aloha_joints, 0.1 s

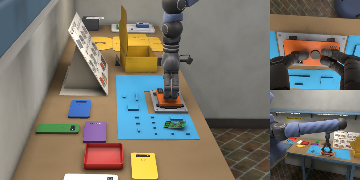R joints 99 51 -124 100 -62 1 33, 736 -398 30, 0 1 -100, -26 97 1, 32, tips 0 -28 158, 15 26 160, -15 26 160. Torso joints 744. Base. Camera 514 1229 622, 20 -92 -33, -97 -22 3
[1.733, 0.882, -2.166, 1.754, -1.088, 0.018, 0.581, 0.21, 0.000, -0.028, 0.158, 0.015, 0.026, 0.160, -0.015, 0.026, 0.160, 0.744, 0.000, 0.000, 0.000]

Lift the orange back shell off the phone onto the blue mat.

[1.724, 0.881, -2.166, 1.750, -1.081, 0.012, 0.578, 0.21, 0.000, -0.028, 0.158, 0.015, 0.027, 0.160, -0.015, 0.027, 0.160, 0.744, 0.000, 0.000, 0.000]
